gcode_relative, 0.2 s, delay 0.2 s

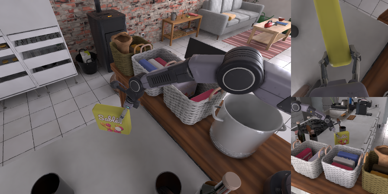R 654 -189 1137, 42 -1 -91, -3 -100 -1, 48. Camera 479 195 1624, 14 -71 -69, -98 -18 -1

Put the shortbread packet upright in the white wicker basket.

G91 G1 X-11.7 Y-27.1 Z31.7 A-0.4 B-0.1 C1.9 S37.9
